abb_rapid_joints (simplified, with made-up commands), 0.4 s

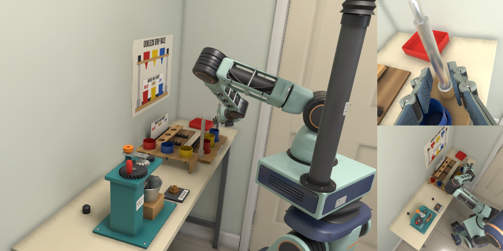R joints -38 73 -58 118 -9 -41 -112, 650 -179 94, 78 -37 -51, -42 -91 1, 28. Torso joints 366. Camera -479 879 621, 74 -57 -34, -59 -81 7
MoveAbsJ [-37.5,72.9,-58.0,117.9,-9.2,-41.4,-111.6], v10, fine, tool0;
g_MoveTo 28.0;
Set_torso [365.6];

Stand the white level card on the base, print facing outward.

MoveAbsJ [-45.3,66.2,-58.3,118.7,-8.9,-28.1,-109.1], v150, fine, tool0;
